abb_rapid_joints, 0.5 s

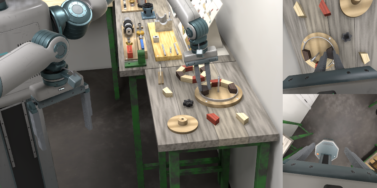R joints 96 18 -79 120 -79 98 -77, 442 -8 1080, 0 0 -100, 0 -100 0, 128. L joints 50 116 -94 113 83 -42 -30, 212 715 849, 8 10 -99, -53 -84 -12, 25. Torso joints 722. Base. Camera 1359 -376 1760, -71 48 -51, 59 81 -6
T_ROB_R: MoveAbsJ [96.1,18.0,-79.4,120.0,-78.7,97.8,-76.8], vmax, fine, tool0;
T_ROB_R: g_MoveTo 128.0;
T_ROB_L: MoveAbsJ [50.1,116.1,-93.7,113.2,83.0,-42.1,-30.1], vmax, fine, tool0;
T_ROB_L: g_MoveTo 25.4;
Set_torso [722.5];
Set_base [0.0,0.0,0.0];

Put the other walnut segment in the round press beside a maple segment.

T_ROB_L: MoveAbsJ [50.0,115.8,-94.2,113.0,82.9,-41.5,-30.7], vmax, fine, tool0;
T_ROB_L: g_MoveTo 0.0;
